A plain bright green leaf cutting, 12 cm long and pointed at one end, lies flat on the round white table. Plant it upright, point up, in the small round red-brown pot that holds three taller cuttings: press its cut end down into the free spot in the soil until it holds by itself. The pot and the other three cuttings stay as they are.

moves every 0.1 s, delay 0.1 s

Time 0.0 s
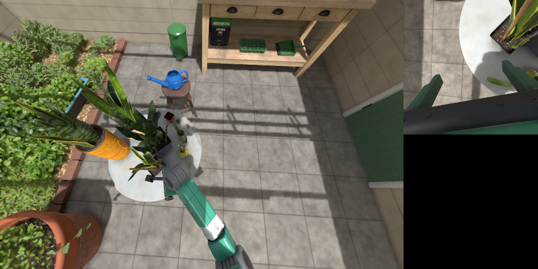C569 R456676254461591488480504598110e526639191

hold
B500500495
B500498483
B500496467
B500495453
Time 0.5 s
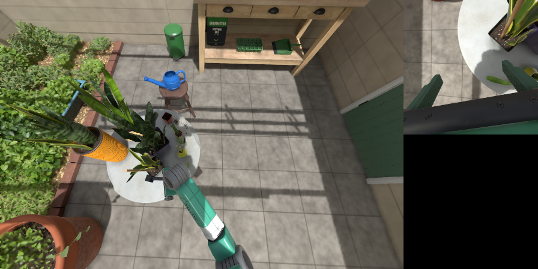C569 R456676254461591488480504598110e527639191

B500494442
B501493434
B501493432
B501493434
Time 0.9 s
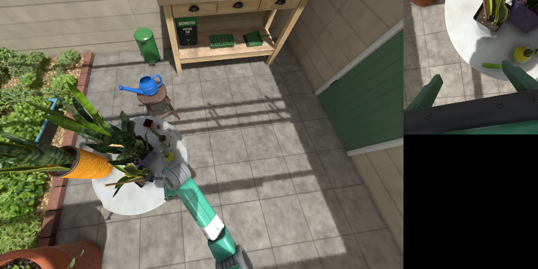C569 R456676254461591488480504598110e526639191

B502494440
B502495449
B501496463
B500498479
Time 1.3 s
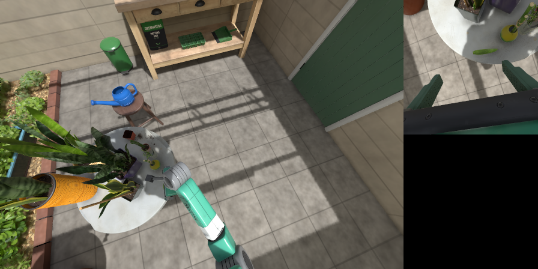C569 R456676254461591488480504598110e526639191

hold
hold
hold
hold
